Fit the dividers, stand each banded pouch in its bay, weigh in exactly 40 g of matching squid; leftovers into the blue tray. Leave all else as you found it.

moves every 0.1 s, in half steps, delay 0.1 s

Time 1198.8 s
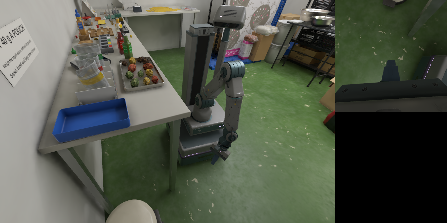C541 R574720378471593476427495568000e581585427

R493412558516468491500
R494414555516468491500
R496412554518468492500
R498410558518468492500
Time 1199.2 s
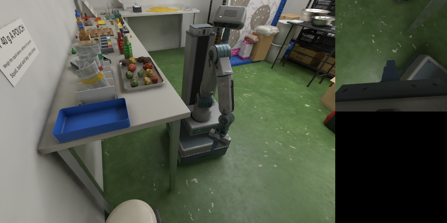C541 R573702390482596479413494549000e571575453

R499408560517466490500
R498404563518466487500
R498404563518466487500
R497412556517470490500e493510585
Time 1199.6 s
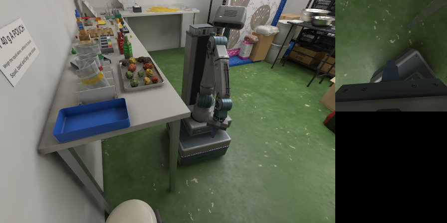C541 R572683401492599487404496527000e574574480

R497430546515476493500e463508559
R496452530511482495500e450506534
R498476514e466502513
R499492503
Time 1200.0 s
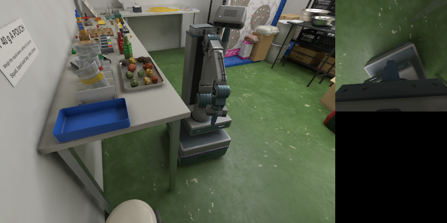C541 R571669411499600495400500509000e569576494

hold
hold
B502500500
B507500501
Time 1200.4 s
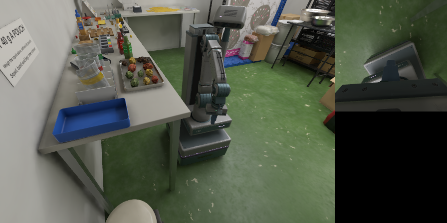C541 R571668411500600496400500508000e567575494

B515500502
B525500503
B534500505
B542500506
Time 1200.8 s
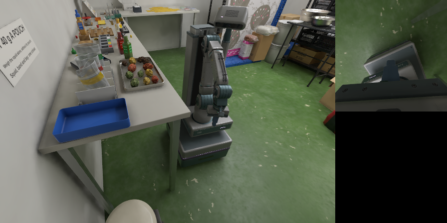C541 R573668406500600496400500507000e569575489

B549500507
B556500508
B562501509
B567501509
